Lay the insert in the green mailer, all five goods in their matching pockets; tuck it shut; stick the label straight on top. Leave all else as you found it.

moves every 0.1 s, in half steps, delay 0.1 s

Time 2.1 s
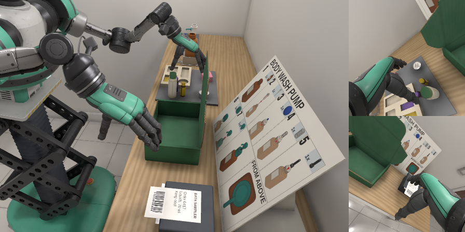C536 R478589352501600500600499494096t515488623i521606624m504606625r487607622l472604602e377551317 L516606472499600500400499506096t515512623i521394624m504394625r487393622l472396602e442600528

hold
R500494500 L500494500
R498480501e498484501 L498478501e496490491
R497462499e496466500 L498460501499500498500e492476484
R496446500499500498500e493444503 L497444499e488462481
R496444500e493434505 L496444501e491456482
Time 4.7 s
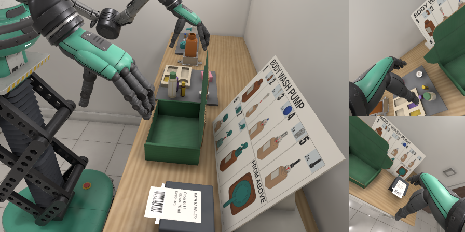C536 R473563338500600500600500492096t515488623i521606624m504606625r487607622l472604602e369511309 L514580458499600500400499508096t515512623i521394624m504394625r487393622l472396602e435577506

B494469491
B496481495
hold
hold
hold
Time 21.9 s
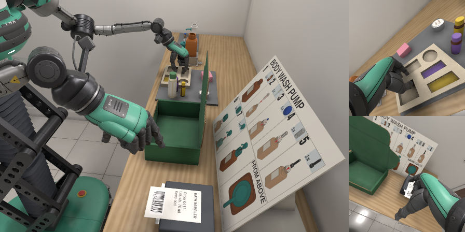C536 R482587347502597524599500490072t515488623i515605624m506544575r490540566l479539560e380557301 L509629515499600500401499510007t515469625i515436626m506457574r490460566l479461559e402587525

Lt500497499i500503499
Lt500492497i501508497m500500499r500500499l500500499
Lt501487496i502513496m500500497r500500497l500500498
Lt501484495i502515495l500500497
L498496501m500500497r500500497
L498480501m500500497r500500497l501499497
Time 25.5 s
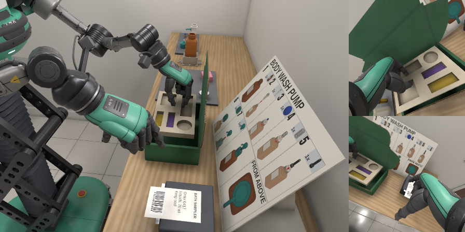C536 R482587347502597524599500490072t515488623i515605624m506544575r490540566l479539560e380557301 L506609415499600500400499510005t515467624i515439625m506455563r490457556l478458551e430584481

hold
hold
hold
L502518499494500500500
L503538497487500501500
L504556499485500501500
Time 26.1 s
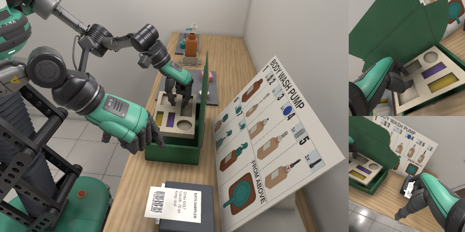C536 R482587347502597524599500490072t515488623i515605624m506544575r490540566l479539560e380557301 L507611415499600498400500510005t515467624i515439625m506455563r490457556l478458551e429586482

L504556499487500499500
L502556499
L502552499
L502546499
L500538500
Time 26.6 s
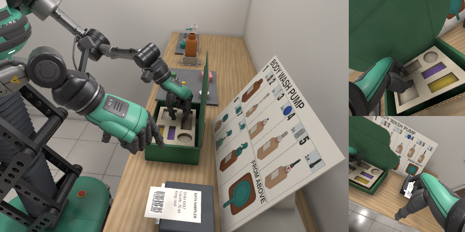C536 R482587347502597524599500490072t515488623i515605624m506544575r490540566l479539560e380557301 L507625414499600491400500510005t515467624i515439625m506455563r490457556l478458551e425590483

L500528500
L500518500
L500510500
hold
hold
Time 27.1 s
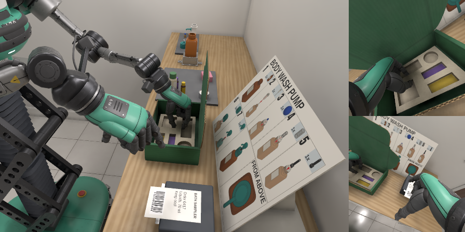C536 R482587347502597524599500490072t515488623i515605624m506544575r490540566l479539560e380557301 L507631414500600491400501510005t515467624i515439625m506455563r490457556l478458551e424591482

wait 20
Lt502486496
L500498500t501493498i501507498
Lt500501500i500499500
hold
L500496500t500501500i500499500
L500494500t500502500i500498500
L500488500t500503500i500497500
L498472501498502501500t500509500i500492500m500499503r500501502l500501501
L496450501496502501500t500510500i500491500m500500505r500502506l500502505e511488511
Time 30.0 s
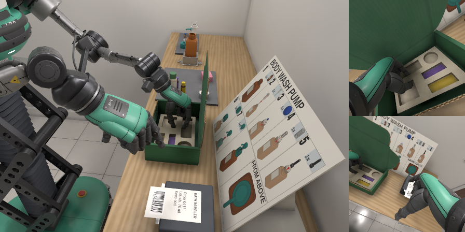C536 R482587347502597524599500490072t515488623i515605624m506544575r490540566l479539560e380557301 L507629414500600491400500510011t515471625i515434626m506455563r490457556l478458551e424590482

L496422501494502502500m500500506r500501505l500501504e516484513
L497402508490502502500m500500506l501501506e518480514
L497402531482504505500m500501505r500500502e508488533
L498412563474506506500m500501504r500500502l501501503
L498446595469508510500r500500502
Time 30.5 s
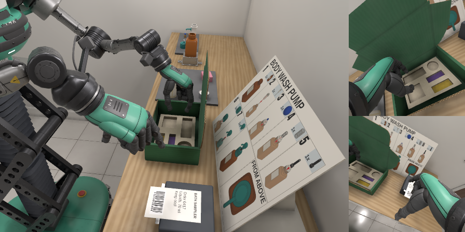C536 R482587346502597524599500490072t515488623i515605624m506544575r490540566l479539560e380557301 L507609417497598481401500512024t515480625i515426626m506456572r490459562l478461558e426587490

L501470615465508509500r500500502l500500501
L503488625461510511500m500500501r500500502
L504492627461510509500
L506496626461510509500r500501501
L510498625461508511500r500501501
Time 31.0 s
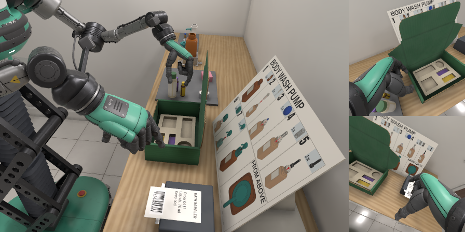C536 R482587347502597524600500490072t515488623i515605624m506544575r490540566l479539560e380557301 L507602445488587452402498520024t515480625i515426626m506456574r490459565l478461559e416589509

L511502624461508511500
L513504623463510510500
L515510623463510510500
L515514616462508508500
L507540591466508507500
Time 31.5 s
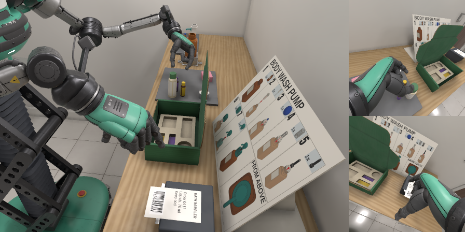C536 R482587347503597524599500490072t515488623i515605624m506544575r490540566l479539560e380557301 L509602476477565428404498528024t515480625i515426626m506456574r490460566l478461559e416585515

L500564560472508506500
L494568524482504505500
L493554503491502504500
L493530494
hold
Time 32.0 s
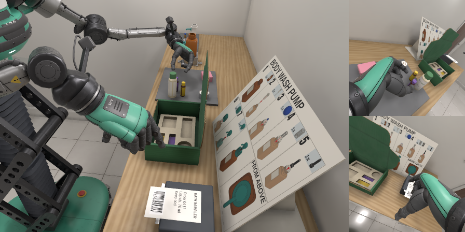C536 R482587347502597524599500490072t515488623i515605624m506544575r490540566l479539560e380557301 L509615485472550418405500532024t515480625i515426626m506456574r490460566l478461559e420584512

hold
hold
hold
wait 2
L496516489t500496500i500505500
L491532478498500501500t500495499i500505499
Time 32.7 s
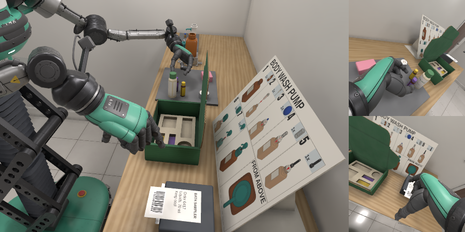C536 R482587347502597524599500490072t515488623i515605624m506544575r490540566l479539560e380557301 L508616485472550418405499532023t515480625i515427626m506456574r490460566l478461559e420584512

L488540470t500498500i500503500
L490536474t500497499i500504499
L494528479t501492499i501509499m500500498r500500498l501500499
L495518487t500499500i500502500m499500500r500500501l501500500
Lt499502501i499496501m500500501r500500501
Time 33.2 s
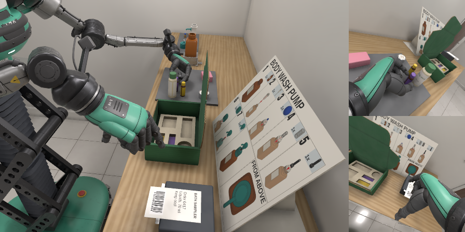C536 R482587347502597524599500490072t515488623i515605624m506544575r490540566l479539560e380557301 L506624479471549418405499533011t516472624i516436625m506456573r490460565l479461559e418588509

Lt499504501m500500501l500500501
hold
hold
hold
hold
hold
hold
hold
L500500500
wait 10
Lt500495500i500505500
Lt500494500i500507500
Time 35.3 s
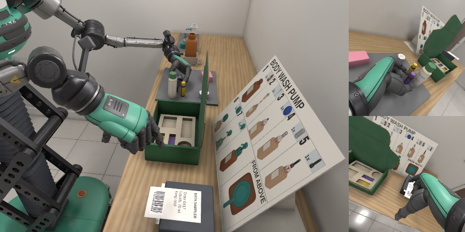C536 R482587347502597524599500490072t515488623i515605624m506544575r490540566l479539560e380557301 L506625478471549418405499532017t515476625i515430626m506456574r490460566l479461560e418588509

Lt500494500i500507500
Lt500495500i501507500
Lt500496500i501507500
Lt500500499i500504499
Lt501495498i501507497m500500499r500500499l500500499
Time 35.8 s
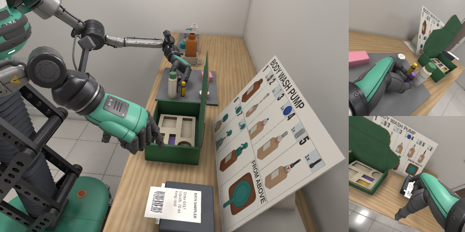C536 R482587347502597524599500490072t515488623i515605624m506544575r490540566l479539560e380557301 L506625478471549418405499532006t515469625i516439627m506456574r490460566l479461560e418588509

Lt501489497i502510496m500500497r500500497l501500497
L500494500t502485496i502512496
L500478500502500499500m500500497r500500497l501499497
L500456500m500500497r500500497
L498430501507498497500t501487496m500500497r500500497l500500498
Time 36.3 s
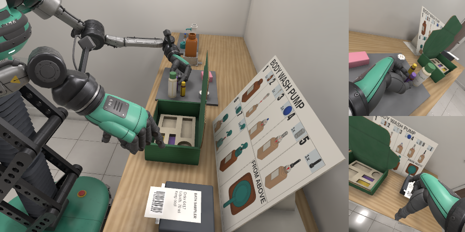C536 R482587347502597524599500490072t515488623i515605624m506544575r490540566l479539560e380557301 L506622478472550418405499532005t515468624i516441625m506456571r490460563l479460556e417588510

L498410501512498498500m500500497r500500497l500500498
L498392501514498497500
L498386494516498496500m500500497r500499497l500499498
L497396469524498495500
L496418439530496495500m500500497r500499498l500499498
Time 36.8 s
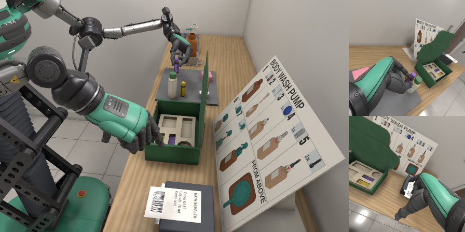C536 R482587347502597524599500490072t515488623i515605624m506544575r490540566l479539560e380557301 L506598478475560424405498530005t515468624i516440626m507456566r490460558l478460553e414586516

L493454410536496493500
L492486391538494492500m500499498r500499499l500499499
L491504381538494492500
L492508379537494490500
L490510380539496489500m500500499r499499499
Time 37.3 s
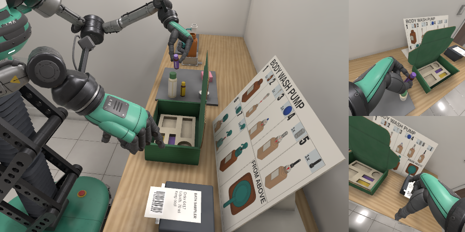C536 R482587347502597524599500490072t515488623i515605624m506544575r490540566l479539560e380557301 L505591455482582446403495525005t515468624i516440626m507455563r490458557l478458551e418585513

L490514380539496491500
L490518380539494491500
L490524380539494489500
L488528380539494489500
L488530380538494492500
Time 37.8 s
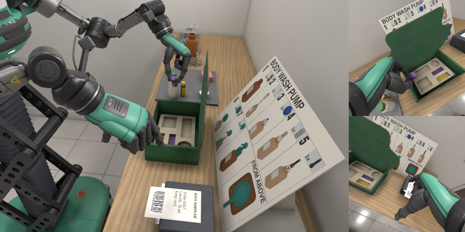C536 R482587347502597524599500490072t515488623i515605624m506544575r490540566l479539560e380557301 L503597425491597477402495520005t515468624i516440626m507455563r489458556l478458551e429582495

L488532380538494492500
L490538384537494490500
L491550398539494489500
L494564417539496491500e513462401
L496578444538496492500e510458419
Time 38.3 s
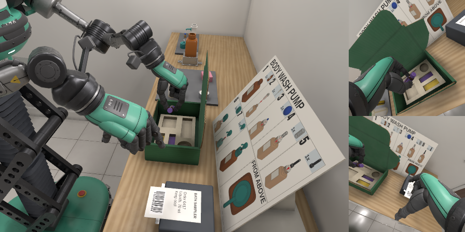C536 R482587347502597524599500490072t515488623i515605624m506544575r490540566l479539560e380557301 L501607398498599510401497513005t515468624i516440626m507455563r489458556l478458551e435575467

L501584470533496492500e505462436
L504572488525496493500e500472449
L503552497518496495500e498480462
L502524499
hold
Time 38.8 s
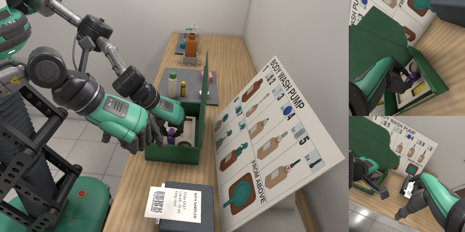C536 R482587347502597524599500490072t515488623i515605624m506544575r490540566l479539560e380557301 L501624393502594533400499510005t515468624i516440626m507455563r489458556l478458551e435568455

hold
hold
hold
hold
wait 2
L502502499502498499500
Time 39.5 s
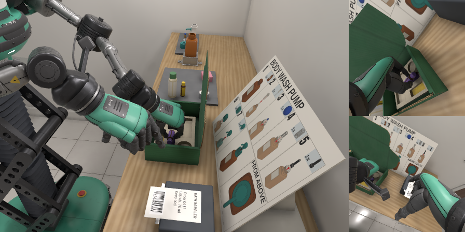C536 R482587347502597524599500490072t515488623i515605624m506544575r490540566l479539560e380557301 L501624393503594533400499510005t515468624i516440626m507455563r489458556l478458551e436569455

L504504500502496499500e502490489
L504510500t503487497r500499500e503490490
L503516503e503494497
L500516506501500502500e502496499
L499508509503500501500e503494503
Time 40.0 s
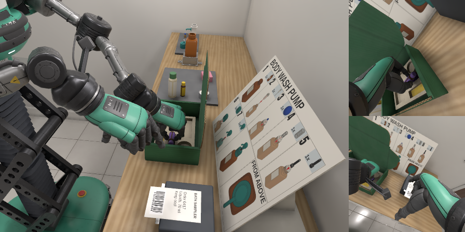C536 R482587347502597524599500490072t515488623i515605624m506544575r490540566l479539560e380557301 L502627393502594534400499508005t516468625i516440626m507455563r490457556l478458551e436567454

L501502508504500500500e504492500
L500504504506500500500t501488496e502492495
Le500494496
hold
hold
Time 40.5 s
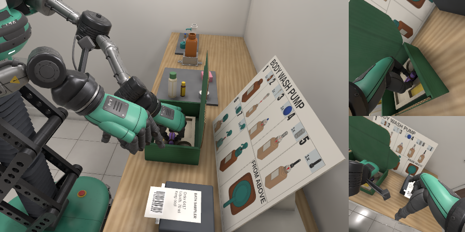C536 R482587347503597524599500490072t515488623i515605624m506544575r490540566l479539560e380558301 L502627395502593537400499508005t516468624i516440626m507455563r490457556l478458551e436565453

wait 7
Lt500488496
hold
hold
hold
hold
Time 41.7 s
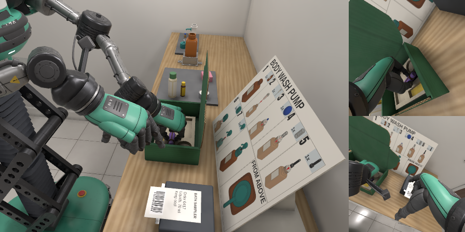C536 R482587347502597524599500490072t515488623i515605624m506544575r490540566l479539560e380558301 L502627395502593537400499508005t516468624i516440626m507455563r490457556l478458551e436565453

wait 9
L499502503t500491497i501510497
L499500503t500497499i500503499
Lt500501500i500499500
L501498502t500501500
L501496502t501501500i500498500
L501490502497500499500t500502500i499497500
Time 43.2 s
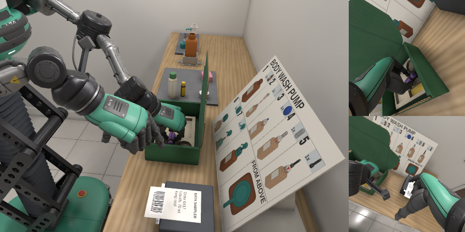C536 R482587347502597524599500490072t515488623i515605624m506544575r490540566l479539560e380558301 L502627395502593537400499508008t515470624i516439626m507455563r490457556l478458551e437565454

L499478503492496497500t500505500i499493500m500500502r500501501l500501501e512490519
L498466505488494496500t500510500i500489500r500500503l500500503e519482533
L496450512480490493500t500515500i500485500m500501507r500502506l500501504e525484553
L494442524473486491500i500488500m500502508r500501503e524494572
L491442538467484491500m500501508r501503504l501502504e518502592
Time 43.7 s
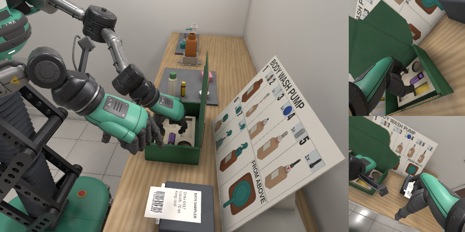C536 R482587347502597524600500490072t515488623i515605624m506544575r490540566l479539560e380558301 L502618397505597524400505501030t515485624i515422626m507456569r490459561l478459555e441563464

L486450553467484491500t500502500r500502503
L481462567466484490500r500501503l501501503
L476472578466484490500
L474478583466484490500r500499502
L473480585466484490500l500500501
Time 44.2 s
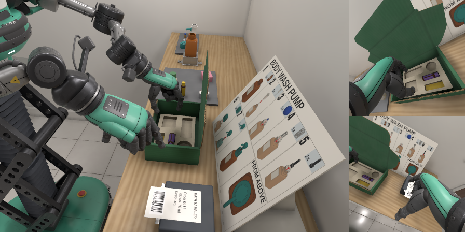C536 R482587347502597524600500490072t515488623i515605624m506544575r490540566l479539560e380557301 L497608412513599496402512485033t515487624i515420626m507456574r490460565l479461559e440567492

L474482587466482490500
L476482588466482490500
L478484588466484490500
L481486591466484490500
L487488593466484490500
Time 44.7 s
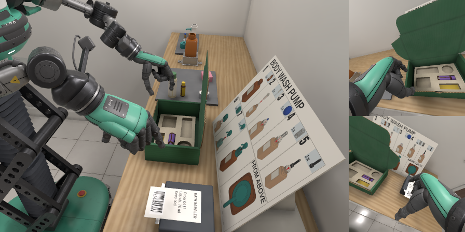C536 R482587347502597524600500490072t515488623i515605624m506544575r490540566l479539560e380557301 L492604433525592470407515466033t515487624i515420626m507456574r490460566l478461560e426570520

L489490594466484490500
L494492596466484490500e420464588
L498494600466484490500e418452583
L503496602466484490500e420444571
L505500603466484490500e422442560
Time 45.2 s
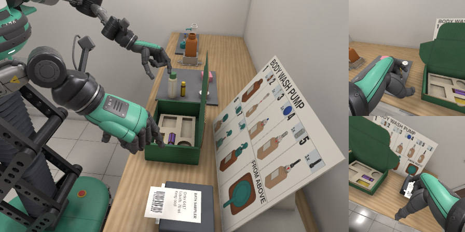C536 R482587347502597524600500490072t515488623i515605624m506544575r490540566l479539560e380557301 L491601457539577449414511450033t515487624i515420626m507456574r490460566l478461560e406561541

L510504597466482490500e434444547
L511516584466482490500
L515536554468484489500
L516552524470486490500
L515556501478490493500
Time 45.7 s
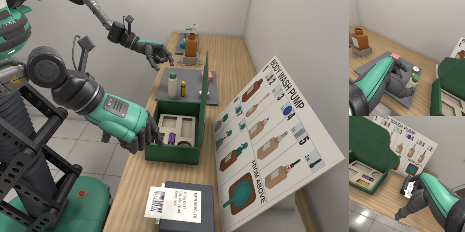C536 R482587347502597524599500490072t515488623i515605624m506544575r490540566l479539560e380557301 L494607474553556437423502437033t515487624i515420626m507456574r490460566l478461560e395555548

L511546489485492495500
L507526491
L500510496497498499500
hold
hold
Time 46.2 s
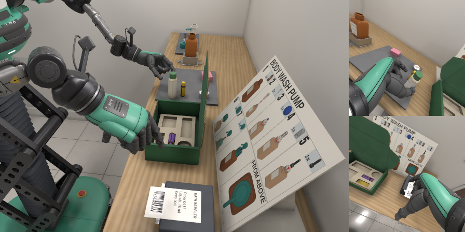C536 R482587347502597524599500490072t515488623i515605624m506544575r490540566l479539560e380557301 L496613473557551435425500434033t515487624i515420626m507456574r490460566l478461560e396561545

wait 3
L501502497t500499500i500501500
L509514490t500498500i500502500
L517528483t500494499i501507499m500500499r500500499l501500499
L522536479t500499500i500501500m499500500r500500501l501500500
L520536479t500494500i500505500r500500499l500500499e507548474
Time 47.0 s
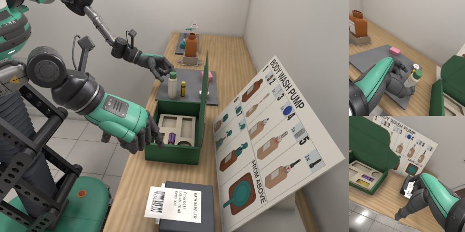C536 R482587347502597524599500490072t515488623i515605624m506544575r490540566l479539560e380557301 L498617470557551435425500434027t515483624i515424625m507456573r490460565l479461559e398566542

L515526483t500500501i500499500m500500501r500500501l500500501e500542478
L509516490i500499500e495528487
L505506496499500498500
hold
hold
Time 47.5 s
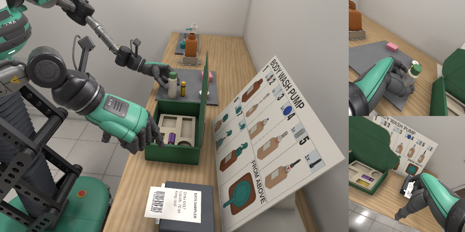C536 R482587347503597524599500490072t515488623i515605624m506544575r490540566l479539560e380557301 L501622467557550435425500434028t515483625i515423625m506456574r490460566l479461560e398573539

hold
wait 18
Lt500497500i500502500
Lt500494500i500505500
Li500505500
Lt500494500i500505500
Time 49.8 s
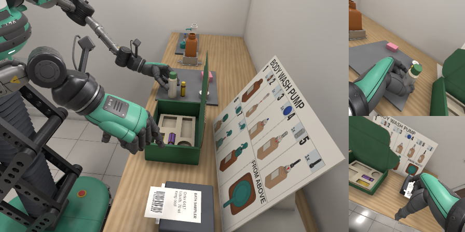C536 R482587347502597524599500490072t515488623i515605624m506544575r490540566l479539560e380557301 L501622467557550435425500434021t515478625i515427626m506456574r490460566l479461560e398572539

Lt500495500i500505500
Lt500494500i500505500
Lt500498499i500502499
Lt500492498i501508498m500500499r500500498l500500498
Lt501486496i502514496m500500497r500500497
Lt501482495i502517496r500500497l501500497
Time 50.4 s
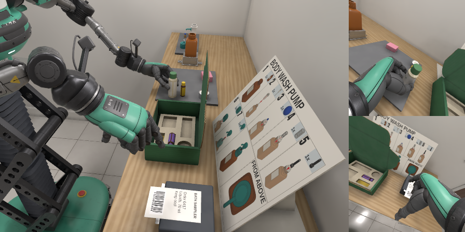C536 R482587347502597524599500490072t515488623i515605624m506544575r490540566l479539560e380557301 L501622467557550435425500434015t515474625i515431625m506456574r490460565l479461559e398572539

L500498500m500500497r500500497
L500484500503502501500m500500497r500500497l501499497
L500464500507502502500m500500497r500500497
L503448497516506502500m500500497r500500497l500500498
L505444492526510505500i502517495m500500497r500500497l500500498
